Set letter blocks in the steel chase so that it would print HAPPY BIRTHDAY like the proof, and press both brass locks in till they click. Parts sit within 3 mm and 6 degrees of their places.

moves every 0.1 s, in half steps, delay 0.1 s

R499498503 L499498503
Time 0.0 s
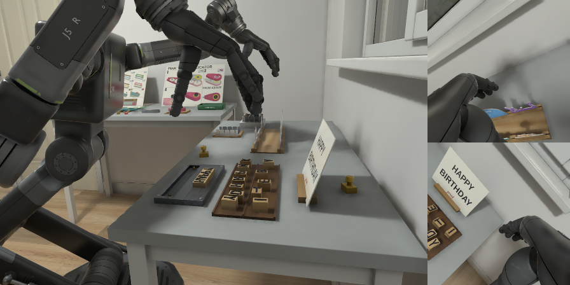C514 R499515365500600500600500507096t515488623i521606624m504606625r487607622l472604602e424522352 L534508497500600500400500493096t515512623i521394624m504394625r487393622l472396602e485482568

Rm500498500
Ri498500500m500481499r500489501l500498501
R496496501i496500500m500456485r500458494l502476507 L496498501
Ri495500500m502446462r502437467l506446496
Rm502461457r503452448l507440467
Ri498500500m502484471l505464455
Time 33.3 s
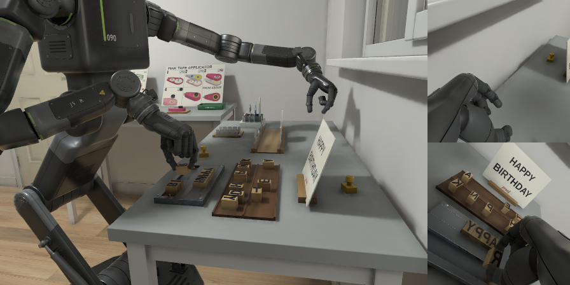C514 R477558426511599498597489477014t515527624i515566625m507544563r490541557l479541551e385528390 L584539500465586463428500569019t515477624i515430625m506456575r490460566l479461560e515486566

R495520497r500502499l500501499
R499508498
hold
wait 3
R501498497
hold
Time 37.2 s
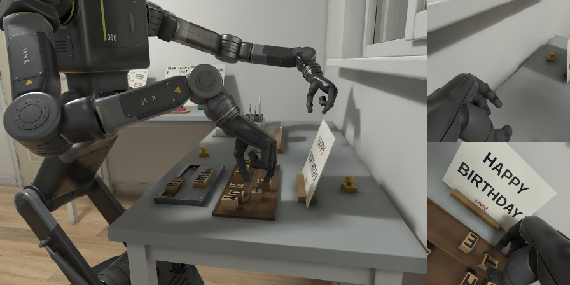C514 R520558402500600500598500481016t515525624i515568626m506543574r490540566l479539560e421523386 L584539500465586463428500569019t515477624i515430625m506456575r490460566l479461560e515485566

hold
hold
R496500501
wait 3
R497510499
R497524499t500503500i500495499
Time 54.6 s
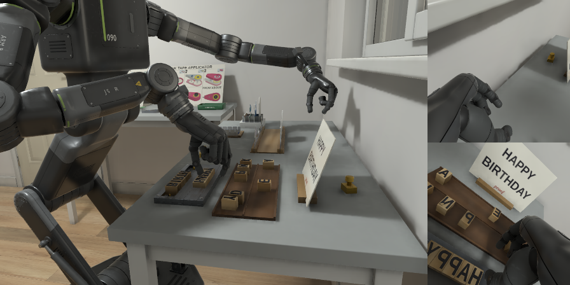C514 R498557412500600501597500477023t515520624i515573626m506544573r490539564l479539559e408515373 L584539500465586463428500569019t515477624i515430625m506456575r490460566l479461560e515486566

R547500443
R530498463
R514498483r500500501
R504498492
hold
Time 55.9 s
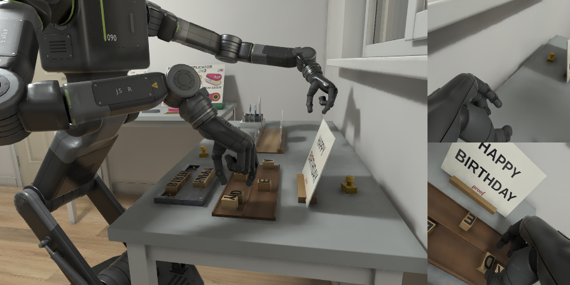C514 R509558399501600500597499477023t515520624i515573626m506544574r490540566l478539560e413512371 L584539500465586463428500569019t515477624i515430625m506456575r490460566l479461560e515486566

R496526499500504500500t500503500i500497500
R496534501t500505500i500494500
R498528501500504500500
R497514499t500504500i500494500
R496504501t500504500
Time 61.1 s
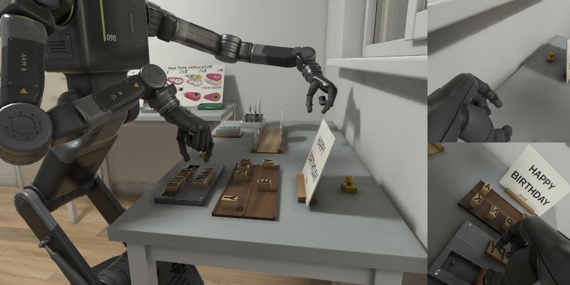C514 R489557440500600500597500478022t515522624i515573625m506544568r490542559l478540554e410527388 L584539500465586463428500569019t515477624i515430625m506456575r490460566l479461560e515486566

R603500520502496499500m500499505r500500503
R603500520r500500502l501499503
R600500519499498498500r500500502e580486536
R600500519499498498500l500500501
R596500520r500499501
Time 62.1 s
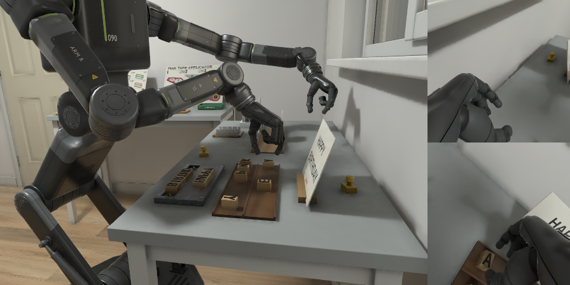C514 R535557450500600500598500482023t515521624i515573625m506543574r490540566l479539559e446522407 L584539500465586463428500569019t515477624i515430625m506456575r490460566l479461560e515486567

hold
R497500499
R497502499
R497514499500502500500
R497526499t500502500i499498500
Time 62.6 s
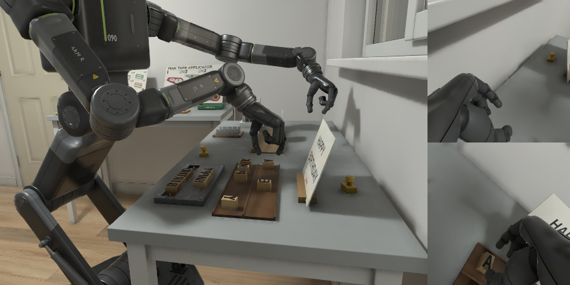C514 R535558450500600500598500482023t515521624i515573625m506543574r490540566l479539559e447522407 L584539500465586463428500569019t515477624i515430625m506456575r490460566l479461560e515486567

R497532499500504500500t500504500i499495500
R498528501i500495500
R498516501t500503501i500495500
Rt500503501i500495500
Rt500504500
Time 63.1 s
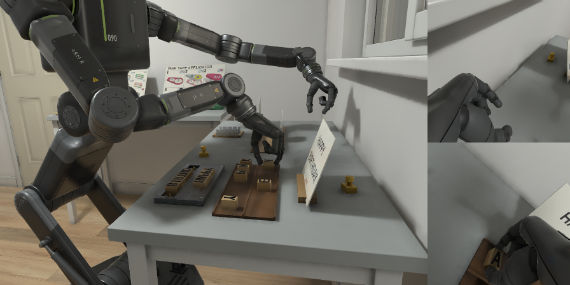C514 R535565450500600500598500480016t515525625i515568626m506543574r490540566l479539559e445523409 L584539500465586463428500569019t515477624i515430625m506456575r490460566l479461560e515486567

Ri501495499
Rt501509497i502490497m500500497r500500497l500500498
R497496499t501513496i502486496l501500497
R497478499t501514496m500500497r500500497
R493460498t501515496i502486496m500500497r500500497l501501497e507490489
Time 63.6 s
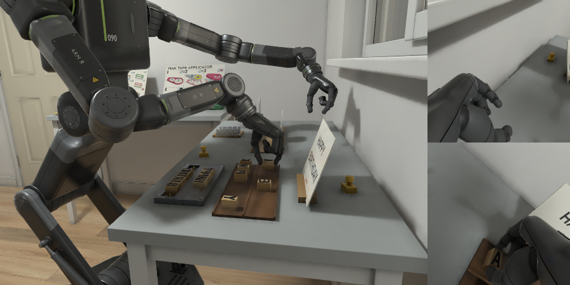C514 R535564450500600500598500480014t515526624i515566625m507543571r490540563l479539557e445523409 L584539500465586463428500569019t515477624i515430625m506456575r490460566l479461560e515486567

R463454497499502498500m500500497r500500497e488498476
R429464495499502496500m500500497r500500497l500500498
R403482493501502496500m500500497r500500497l500500498
R392494490501502496500
R388500491499502496500m500500497r500501498l500501498
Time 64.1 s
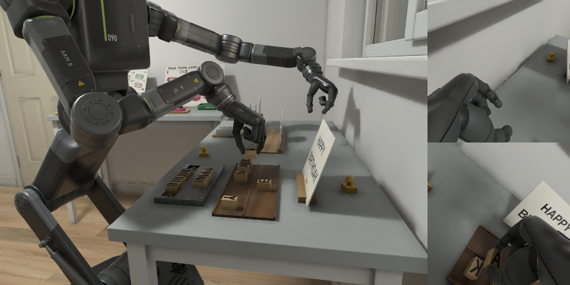C514 R520556449503600500598497478014t515526624i515566625m507544566r490540559l479540553e438525403 L584539500464586463428500569019t515477624i515430625m506456575r490460566l479461560e515486566

R386500492498502494500e420518464
R386500492498502494500e418512465
R390500490499500496500m500501499r499501499l500501499e417508469
R395504491499500496500e416504474
R405512492499502496500e421498476
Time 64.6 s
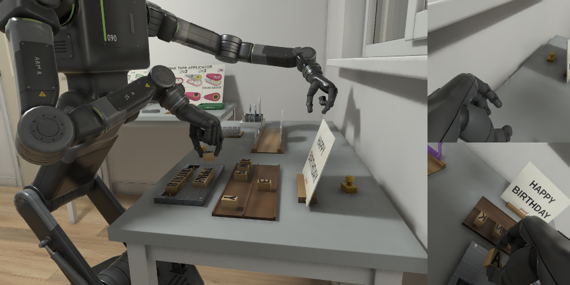C514 R492556447509600499597491477014t515526624i515566625m507544563r490541557l478541551e416530394 L584539500465586463428500569019t515477624i515430625m506456575r490460566l479461560e515486566

R439522492m500501499r500502499
R470530492
R490522495
hold
hold
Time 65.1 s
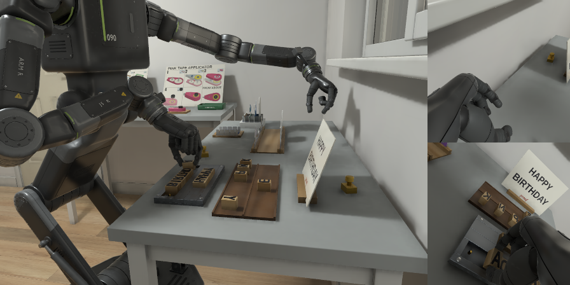C514 R481562445510599498597490476015t515526624i515566625m507545562r490543556l478542551e403529390 L584539500465586463428500569019t515477624i515430625m506456575r490460566l479461560e515486566

hold
R499504496497502499500
R499508496497504497500
R497506497498504501500
R497502497501502504500
R501504496504500511500
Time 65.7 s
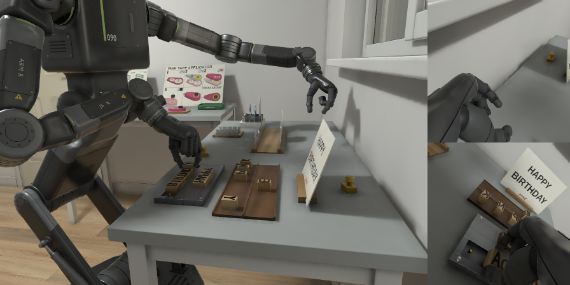C514 R480563445510599496596489475015t515526624i515566625m507545562r490543556l478542551e403530391 L584539500465586463428500569019t515477624i515430625m506456575r490460566l479461560e515486566

R504508492503500518500t501511497i501489497
R505508494502500514500t500504499i500496499
Rt500499500i500501500
R499502498t500499500
Rt500498500i500502500
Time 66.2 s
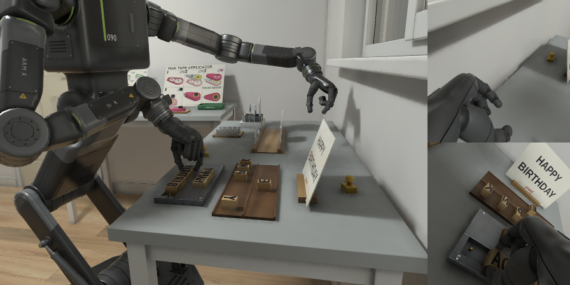C514 R481565444501600498597499474016t515525624i515567625m507545562r490543556l478542551e405530391 L584539500465586463428500569019t515477624i515430625m506456575r490460566l479461560e515486566

Ri500502500
hold
R497494499t500498500i500502500 L496496501500498500500
R497478499502500499500 L485490511499488503500
R500462494t500498500i500503500m500499503r500498502l500499502 L470484524495476504500
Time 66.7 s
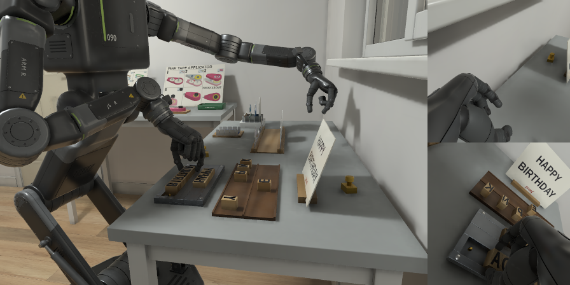C514 R481565444501600498597499474020t515523624i515569625m507545562r490543556l478542551e405530391 L584539500465586462427500569019t515477624i515430625m506456575r490460566l479461560e515485567

R513458469503500501500i500503500m500498507r500497504l500499503 L460480533493468504500e456478587
R527466439m500498507r500498506l501497504 L455478537493464504500e454470586
R536482415502502499500m500500507r500499505l501499505 L455478537492464507500e448462581
R542496407500504500500m500500505 L454478533491464505500
R545500402r500500502l500500503e499458450 L454478535491464505500
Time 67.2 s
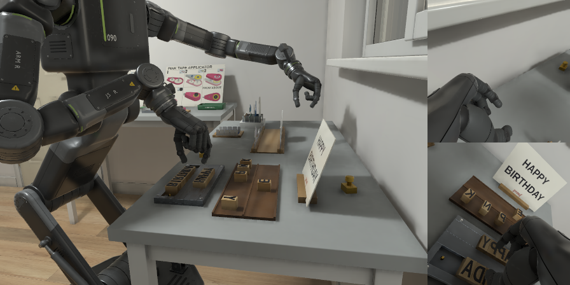C514 R486557433500600500597500474022t515521624i515573625m507543571r490540562l479539556e407525384 L575534508474582449411500546019t515477624i515430625m506456575r490460566l479461560e504479587

R545500402500502500500r500500502e500458452 L454478535490464503500
R545500402r500500502 L460480532490468503500
R545502402500504500500r500500502l500500501 L464482526492474502500
R542502407m499500501 L479488513496484501500
R538502415 L492496502499494503500
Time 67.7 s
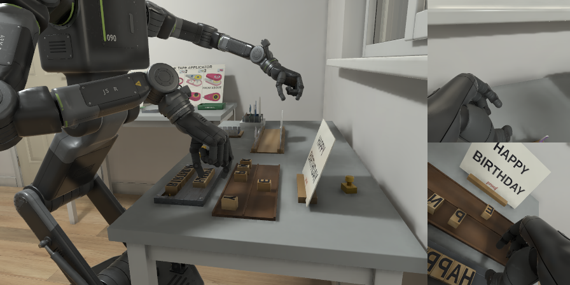C514 R498557408500600500596500471023t515521624i515573625m507543574r490540565l478539559e407515373 L565529517489577438402500518019t515477624i515430625m506456575r490460566l479461560e491469601

R531500432499502498500
R521500454
R509498476
hold
hold
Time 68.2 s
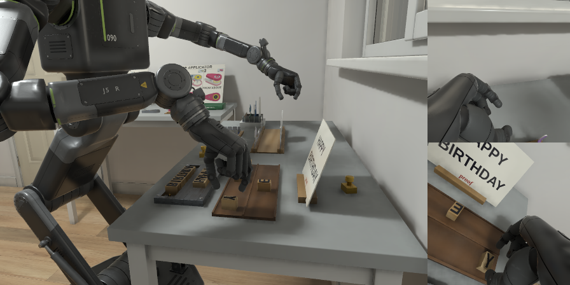C514 R505558393500600500595500470023t515521624i515573625m506543574r490540566l478539559e408511369 L564529517490577437401499515019t515477624i515430625m506456575r490460566l479461560e490468602

R498500501
hold
hold
R500500500
R498502501 L499498496
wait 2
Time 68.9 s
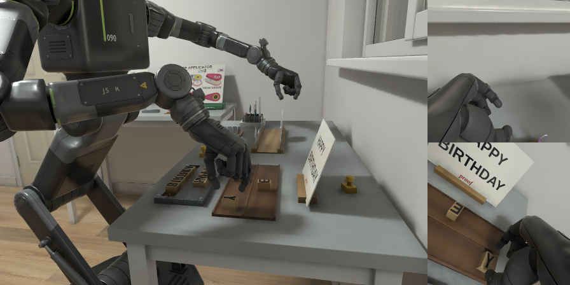C514 R505558393500600500595500470023t515521624i515573625m506543574r490540566l478539559e408511369 L564529517490577437401499515019t515477624i515430625m506456575r490460566l479461560e490468602

R499498498
hold
R499506498
R501518497
R502528499t501504500i500495500
R502530499502500499500
R500522500t500504500i500495500
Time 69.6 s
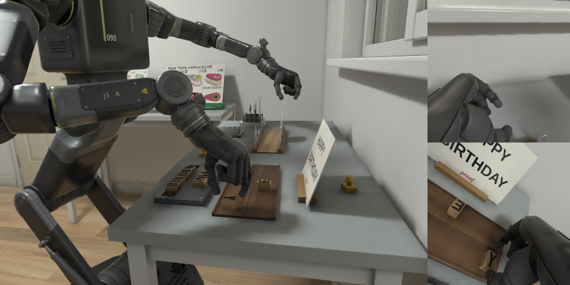C514 R505561393500600500595500470021t515522624i515572625m506543574r490540566l478539559e408512370 L564529517490577437401499515019t515477624i515430625m506456575r490460566l479461560e490468602

R499510498t500503501i500495500
hold
Rt500501500
Rt501507498i501493498m500501498r500500499l501500499
Rt501512496i502488496m501500497r500500497l501500497
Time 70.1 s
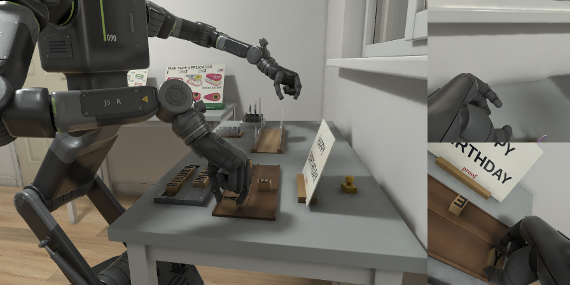C514 R505565393500600501595500470016t515525625i515568626m506543574r490540566l478539559e408513371 L564529517490577437401499515019t515477624i515430625m506456575r490460566l479461560e490468602

R499488498t501514496i502487496m500500497
R499470498t501514496i501486496m500500497r500500497l501500497
R494458514m500500497r500500497e503486491
R480458544499500498500m500500497r500500497l501501498e501496497
R470470570499498496500m500500497r500500497l500500498
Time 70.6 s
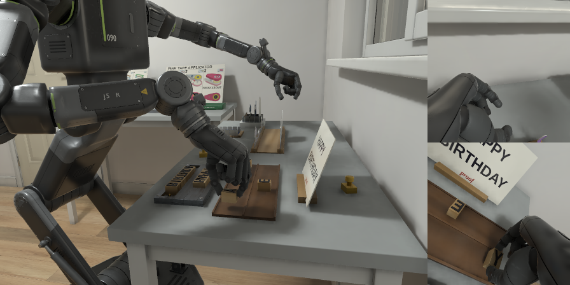C514 R505560394501600501595500470014t515526624i515566625m506544570r490540562l479539556e408512370 L564529517490577437401499515019t515477624i515430625m506456575r490460566l479461560e490468602

R462486587499496496500
R460496594499496496500m500500497r500501497l500500498
R461500596499496496500
R461500598499496496500m500500497
R459498597499498496500m500501498r499501499l500501499
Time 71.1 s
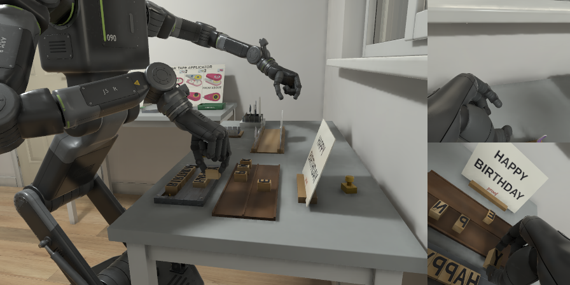C514 R496556416504600499596496473014t515526624i515566625m506544565r490541558l479540553e407518376 L564529517490577437401499515019t515477624i515430625m506456575r490460566l479461560e490468602

R459498597499498496500e505538549
R461500596499496496500e507536550
R462502592499496496500r500501499l500501499e504536553
R462506587501496496500e499536557 L499500498
R471516561501498496500e494526542
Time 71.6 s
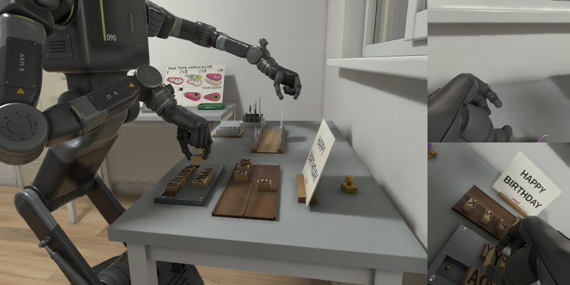C514 R486556442508600498597491475014t515526624i515566625m506544563r490542557l478541551e408528389 L564529517490577437401500515019t515477624i515430625m506456575r490460566l479461560e490468602

R484528528e490512520
R494528506
hold
hold
hold
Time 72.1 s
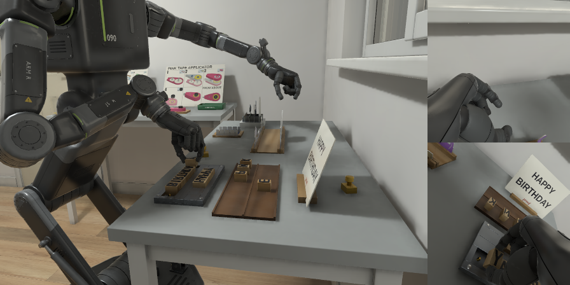C514 R482561450510599498597489476014t515526624i515566625m506544563r490542556l478541551e406532395 L564529517490577437401500515019t515477624i515430625m506456575r490460566l479461560e490468602

hold
hold
R501498496
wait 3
R499506498498496501500t500514497r500501500
R499512496498494501500
